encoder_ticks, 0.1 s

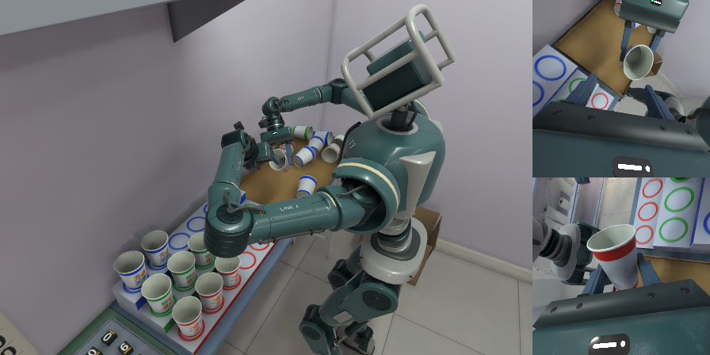R joints 88 34 -89 97 -48 76 -49, 372 -20 1056, -48 52 -71, 87 37 -32, 51. L joints 107 59 -98 121 -57 53 -6, 383 86 1116, 2 -68 -73, -87 -37 32, 82. Torso joints 434. Base. Camera -64 815 1703, 41 -69 -60, -86 -51 -1
3055,2434,1034,3150,1501,2914,1496,51,3260,2717,937,3428,1399,2655,1982,82,434,0,0,2048

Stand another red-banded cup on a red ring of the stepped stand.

3051,2413,1034,3142,1506,2898,1522,50,3244,2688,958,3453,1374,2618,1938,82,434,0,0,2048
